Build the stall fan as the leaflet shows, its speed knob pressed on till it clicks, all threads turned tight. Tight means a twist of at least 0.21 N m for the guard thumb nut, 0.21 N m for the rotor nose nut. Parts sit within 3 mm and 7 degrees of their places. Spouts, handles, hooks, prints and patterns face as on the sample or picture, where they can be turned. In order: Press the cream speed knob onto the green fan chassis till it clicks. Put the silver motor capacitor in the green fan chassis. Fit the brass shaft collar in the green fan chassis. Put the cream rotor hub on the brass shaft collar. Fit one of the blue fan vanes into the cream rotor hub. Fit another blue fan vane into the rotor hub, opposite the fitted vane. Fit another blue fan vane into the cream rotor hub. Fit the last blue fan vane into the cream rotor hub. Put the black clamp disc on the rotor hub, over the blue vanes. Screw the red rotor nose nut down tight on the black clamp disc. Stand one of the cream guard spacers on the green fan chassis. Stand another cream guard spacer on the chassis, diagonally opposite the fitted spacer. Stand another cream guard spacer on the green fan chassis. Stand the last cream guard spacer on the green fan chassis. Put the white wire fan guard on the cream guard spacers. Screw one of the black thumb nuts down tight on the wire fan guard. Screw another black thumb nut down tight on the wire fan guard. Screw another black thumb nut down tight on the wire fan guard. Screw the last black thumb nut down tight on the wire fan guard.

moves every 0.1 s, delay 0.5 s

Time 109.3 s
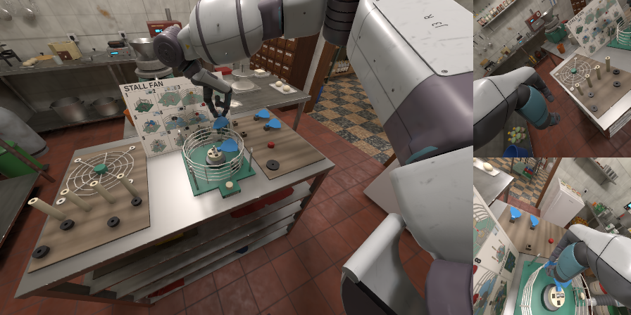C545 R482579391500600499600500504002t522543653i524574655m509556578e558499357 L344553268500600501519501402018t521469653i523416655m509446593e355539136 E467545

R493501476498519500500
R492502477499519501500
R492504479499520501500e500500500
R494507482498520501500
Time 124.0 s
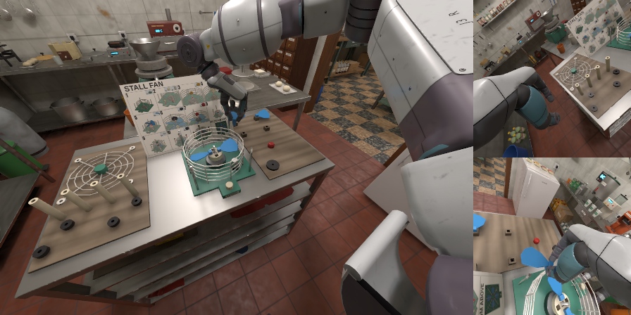C545 R496581387500600502596500473002t522542653i524573655m509556578e569498356 L344553268500600501519501402018t521469653i523416655m509446593e355539136 E467545

R485520487500481500500
R489526490500482501500
R493528494500483501500e496508503
R496526496499487500500e496508503
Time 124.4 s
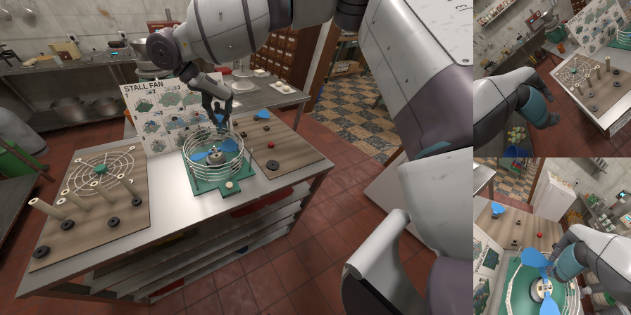C545 R483578376499600502600501502002t522542653i524573655m509556578e560493355 L344553268500600501519501402018t521469653i523416655m509446593e355539136 E467545

R498521498500491500500e499508503
R500515500500494501500e501506502
R501510500500496501500
R501505500
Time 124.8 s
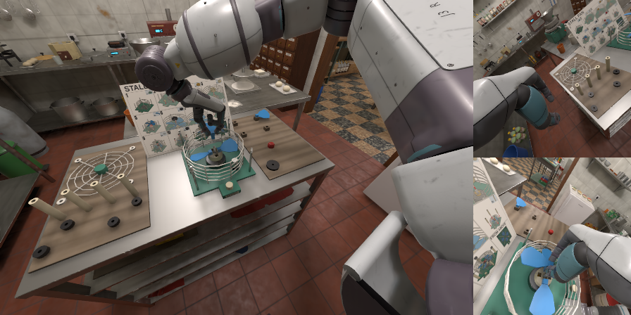C545 R476587370499600501596501529002t522542653i524573654m509556578e556495356 L344553268500600501519501402018t521469653i523416655m509446593e355539136 E467545

R500503500500499500500
hold
hold
R500500500
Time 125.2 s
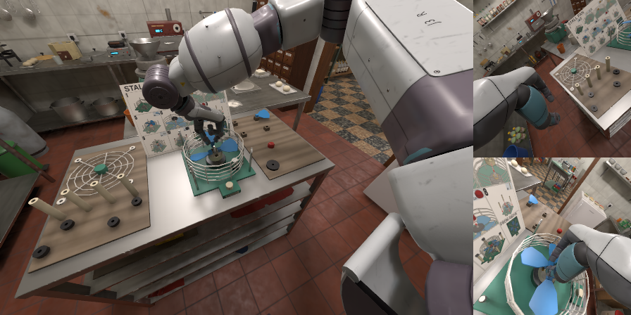C545 R476596370499600501591501541002t522542653i524573655m509556578e555498357 L344553268500600501519501402018t521469653i523416655m509446593e355539136 E467545

hold
hold
hold
hold
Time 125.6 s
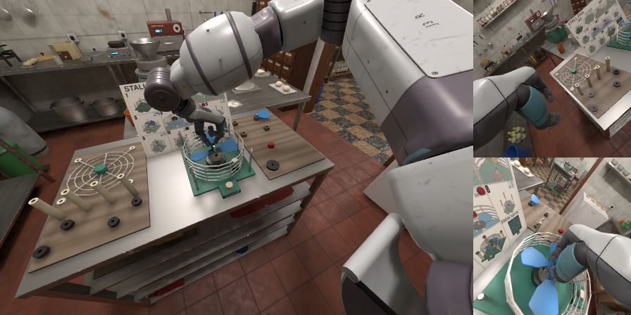C545 R476597370499600500590501543002t522542653i524573655m509556578e555499357 L344553268500600501519501402018t521469653i523416655m509446593e355539136 E467545

R500501499501501501500
R500502499
R501502500501502501500
R501502500
R500503500501502501500
R500504500
R500505500
R500505500
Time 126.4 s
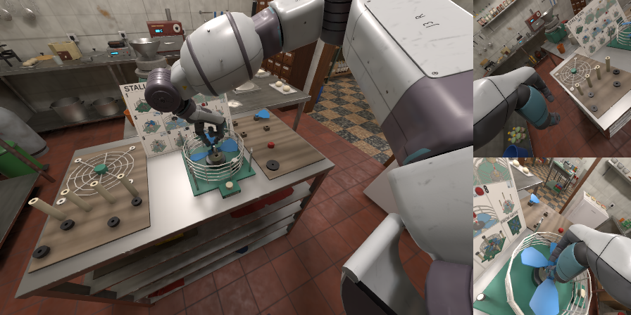C545 R476597369498600501591502542002t522542653i524573655m509556578e555499357 L344553268500600501519501402018t521469653i523416655m509446593e355539136 E467545

R500505500t503512497
R500504500
hold
hold
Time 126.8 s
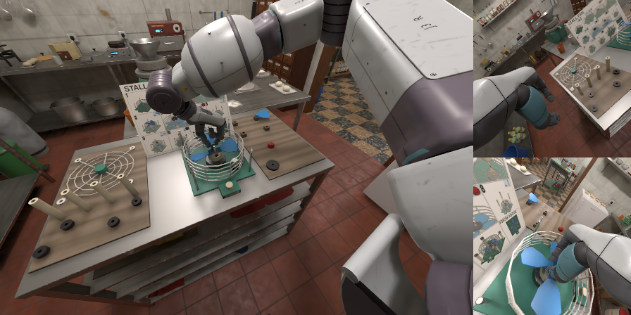C545 R476598369496600503592502540002t522542653i524573654m509556578e555500357 L344553268500600501519501402018t521469653i523416655m509446593e355539136 E467545

hold
R500505500t504519494i503482494m500499501
R500510500t504526490i504475490
R500511500
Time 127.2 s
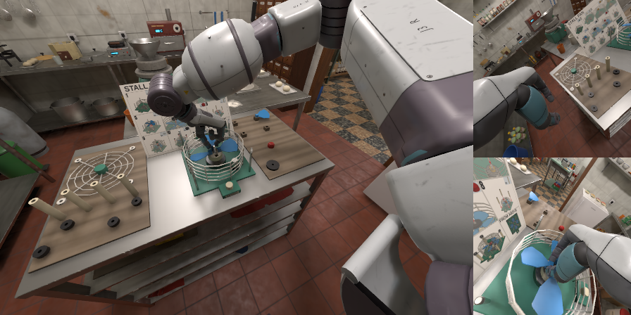C545 R476600369496600503592502540002t522542653i524573654m509556578e555501358 L344553268500600501519501402018t521469653i523416655m509446593e355539136 E467545

R500510500t504526490i504474489
R500508500m500501499
R501507500
hold
R500507500
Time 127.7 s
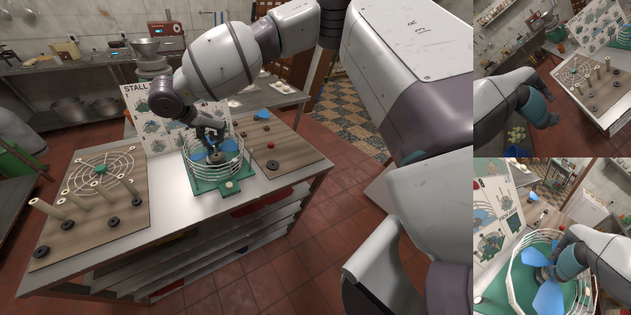C545 R476602370496600503592502540001t522543653i524573655m509555579e554502358 L344553268500600501519501402018t521469653i523416655m509446593e355539136 E467545

hold
hold
R500504500
R500501500t503520493i503480493
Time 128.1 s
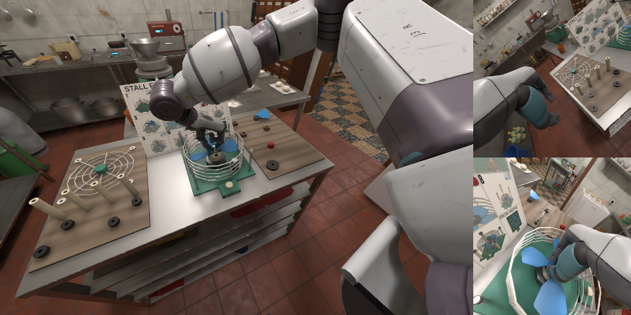C545 R476603370497600503592502540001t522543653i524573654m509556579e554503359 L344553268500600501519501402018t521469653i523416655m509446593e355539136 E467545

Rt501507498i501493498
Rt500499500i500501500
hold
hold
Rt500499500i500501500
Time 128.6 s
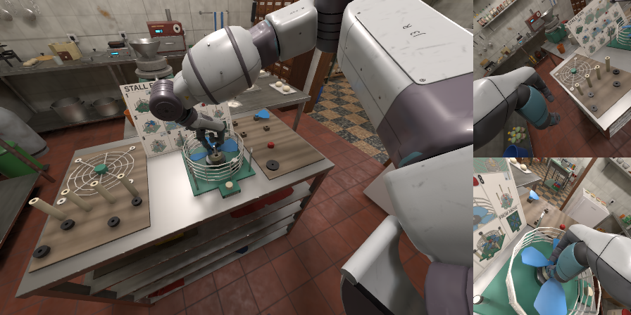C545 R476603370497600503592502539001t522543653i524573654m509556578e554502358 L344553268500600501519501402018t521469653i523416655m509446593e355539136 E467545

Rt500497500i499503500
Ri499504500
Rt500497500
Ri499504500
hold
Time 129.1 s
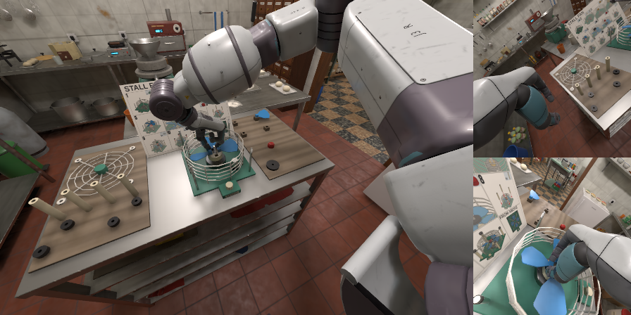C545 R476603369497600503592502540004t522541653i524575655m509556578e554502358 L344553268500600501519501402018t521469653i523416655m509446593e355539136 E467545

hold
hold
R500500501t499496500i499505501m500499504
R499500503t499495500i499506501m500499507
